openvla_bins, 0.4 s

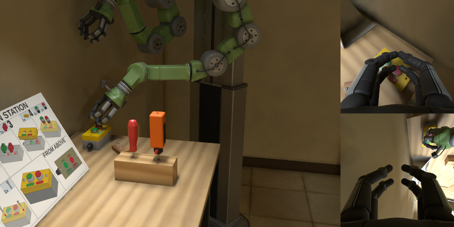R -332 -310 1508, -48 86 -15, 84 42 -34, 18, tips 18 -17 147, 18 17 146, -18 17 147, -18 -17 147. L -295 22 1476, -67 74 -9, -42 -28 86, 0, tips 19 8 146, 18 -5 146, -18 -9 147, -18 12 146. Base. Camera 579, 0 -95 -31

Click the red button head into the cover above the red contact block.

127 129 127 128 127 128 37 128 128 128 128 128 128 128 128 128 128 128 128 130 79 105 129 124 130 37 128 139 130 128 113 130 128 114 130 128 140 130 128 128 128
